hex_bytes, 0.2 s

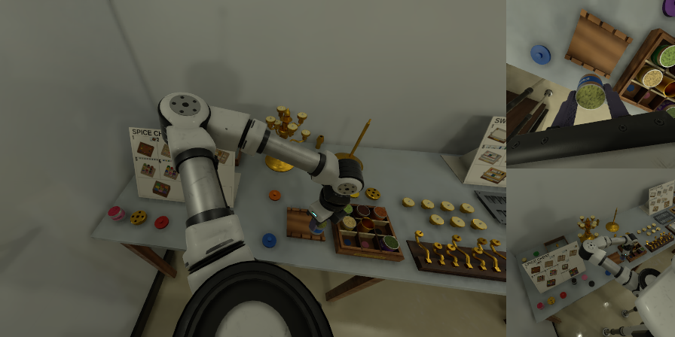R 207 549 266, -1 100 -1, 85 1 52, 45. Base. Head 0 48. Camera 696, 0 74 67, 100 0 0

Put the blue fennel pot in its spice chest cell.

6979F98047F77F9826AF3800800800800800
